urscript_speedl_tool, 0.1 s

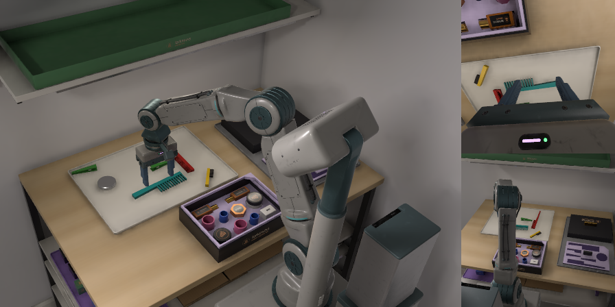R -168 1040 1154, 0 100 0, -82 0 -57, 72. Base. Camera 1145, 3 63 77, 100 -4 0

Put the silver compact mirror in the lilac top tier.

speedl(in_tool([-0.228, 0.151, 0.025, 0.00, 0.00, 0.06]), a=5)
rq_move(93)
set_base([0.000, 0.000, 0.00])
